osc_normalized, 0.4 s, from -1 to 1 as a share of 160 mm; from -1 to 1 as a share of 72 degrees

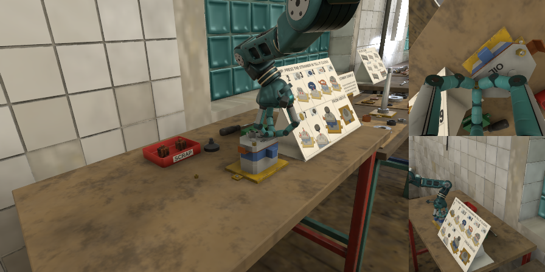R 516 -172 90, 0 0 -100, 91 42 0, 8, tips 0 -13 135, 11 6 135, -10 6 135. Base. Camera 67 351 346, 79 -51 -34, -56 -82 -8

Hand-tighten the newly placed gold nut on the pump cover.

[0.000, 0.003, -0.005, -0.003, -0.004, 0.647, 0.82, 0.000, -0.015, 0.002, 0.008, 0.005, 0.001, -0.014, 0.004, 0.000, 0.000, 0.000, 0.000]
